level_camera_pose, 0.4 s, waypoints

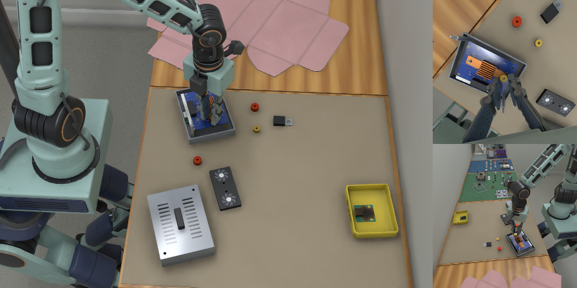R -25 1114 849, 0 100 0, 84 0 -55, 16. Base. Camera 1176, -1 82 57, 100 1 0
R494778462500600500584500445016 B500500500

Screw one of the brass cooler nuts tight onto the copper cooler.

R495778462500600500598500520030
